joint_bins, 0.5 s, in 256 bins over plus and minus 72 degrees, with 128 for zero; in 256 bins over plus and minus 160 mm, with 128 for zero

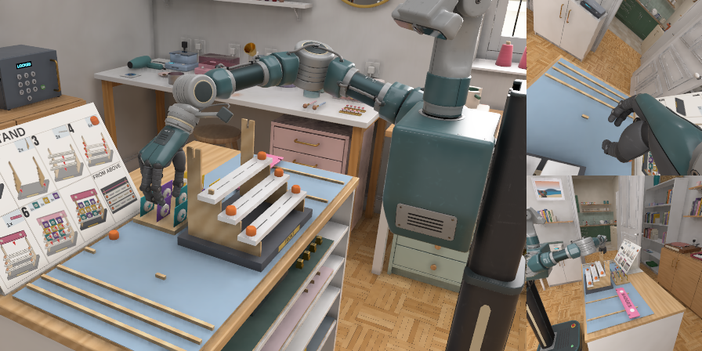R joints 105 8 -101 78 118 -50 -18, 530 199 164, -2 -1 -100, 16 99 -1, 31, tips 15 24 125, 24 69 125, 7 70 125, -10 40 66, -21 40 59. Torso joints 621. Base. Camera -57 938 624, 41 -82 -40, -89 -46 4

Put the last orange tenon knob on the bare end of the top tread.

122 115 115 98 120 137 149 84 128 128 128 128 128 128 128 128 128 128 128 128 128 128 128 128 128 128 128
